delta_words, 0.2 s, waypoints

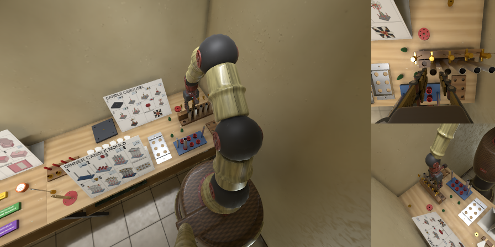R 35 866 624, 0 100 0, 90 0 43, 33. Base. Camera 1853, 0 87 50, 100 0 0

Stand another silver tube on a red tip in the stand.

R down 15 tipaway 0
